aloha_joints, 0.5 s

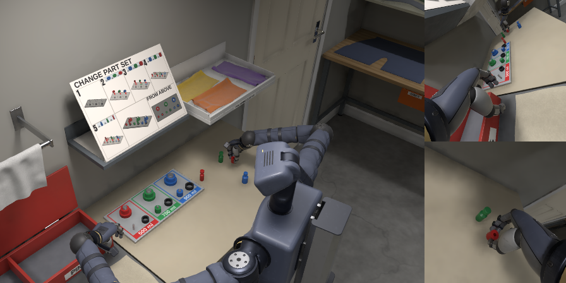R joints 40 92 -57 110 48 -57 74, 458 -533 38, 0 0 -100, 78 -63 0, 18, tips 15 31 124, 24 64 125, 6 64 125, -10 40 58, -21 40 53. L joints 80 54 -81 81 130 -62 -67, 573 213 117, 4 -25 -97, -15 95 -26, 50, tips 15 -14 124, 23 -79 125, 6 -80 125, -10 -40 66, -21 -39 59. Torso joints 619. Base. Camera -209 986 1431, 36 -70 -62, -87 -49 4
[1.389, 0.950, -1.419, 1.409, 2.277, -1.090, -1.174, 0.52, 0.015, -0.014, 0.124, 0.023, -0.079, 0.125, 0.006, -0.080, 0.125, -0.010, -0.040, 0.066, -0.021, -0.039, 0.059, 0.689, 1.612, -0.991, 1.919, 0.845, -1.002, 1.289, 0.19, 0.015, 0.031, 0.124, 0.024, 0.064, 0.125, 0.006, 0.064, 0.125, -0.010, 0.040, 0.058, -0.021, 0.040, 0.053, 0.619, 0.000, 0.000, 0.000]

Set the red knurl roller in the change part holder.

[1.389, 0.949, -1.419, 1.409, 2.277, -1.090, -1.174, 0.53, 0.015, -0.014, 0.124, 0.023, -0.079, 0.125, 0.006, -0.080, 0.125, -0.010, -0.040, 0.065, -0.021, -0.039, 0.060, 0.765, 1.577, -0.873, 2.042, 0.935, -1.172, 1.172, 0.04, 0.016, 0.046, 0.120, 0.023, 0.057, 0.124, 0.006, 0.056, 0.122, -0.010, 0.042, 0.056, -0.021, 0.041, 0.051, 0.619, 0.000, 0.000, 0.000]
